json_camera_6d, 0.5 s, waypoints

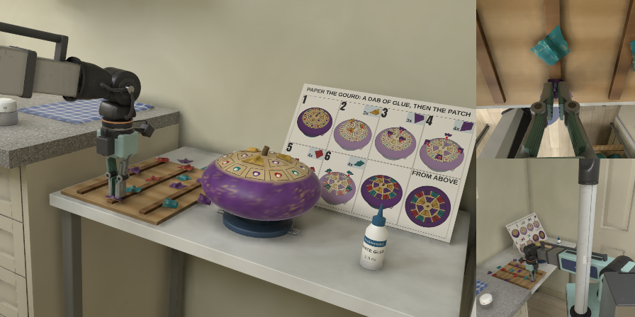R -263 69 1012, -8 95 30, 88 21 -43, 6. Base. Camera 1215, 8 -95 -29
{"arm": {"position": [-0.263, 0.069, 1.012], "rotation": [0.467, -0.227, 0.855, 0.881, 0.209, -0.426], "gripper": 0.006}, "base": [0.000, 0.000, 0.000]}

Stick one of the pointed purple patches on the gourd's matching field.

{"arm": {"position": [-0.160, -0.021, 0.962], "rotation": [0.182, -0.307, 0.934, 0.977, 0.167, -0.135], "gripper": 0.000}, "base": [0.000, 0.000, 0.000]}
